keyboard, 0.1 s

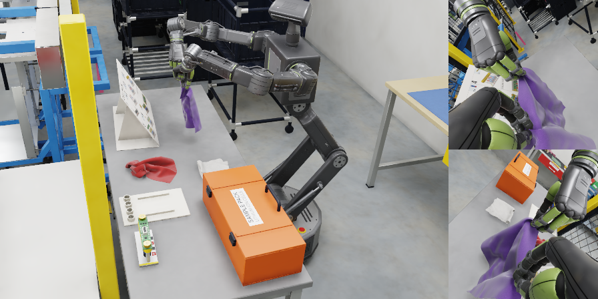R -167 983 2109, -1 100 1, 15 1 -99, 0, tips 17 47 121, 23 54 124, 7 53 124, -10 43 56, -22 42 51. L -132 978 1968, 0 100 1, 45 1 -89, 0, tips 15 -45 123, 23 -56 125, 6 -55 125, -10 -43 56, -22 -42 51. Base. Camera 1257, 2 55 83, 100 -3 0

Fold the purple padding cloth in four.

R> d3 L> d2 w1 B 3 0 0.0
